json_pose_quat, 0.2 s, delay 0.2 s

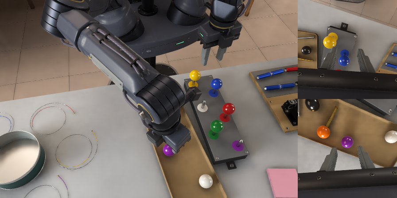R 613 -196 88, -7 16 -98, 93 38 0, 45. L 428 31 137, 0 0 -100, -2 100 0, 45. Camera 870 -350 664, -56 22 -80, 37 93 0
{"right": {"position": [0.613, -0.196, 0.088], "rotation": [0.074, -0.555, -0.827, -0.049], "gripper": 0.045}, "left": {"position": [0.428, 0.031, 0.137], "rotation": [0.001, -0.012, 1.000, -0.001], "gripper": 0.045}}

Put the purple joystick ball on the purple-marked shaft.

{"right": {"position": [0.613, -0.194, 0.074], "rotation": [0.074, -0.546, -0.833, -0.044]}, "left": {"position": [0.428, 0.030, 0.137], "rotation": [0.001, -0.012, 1.000, 0.000]}}
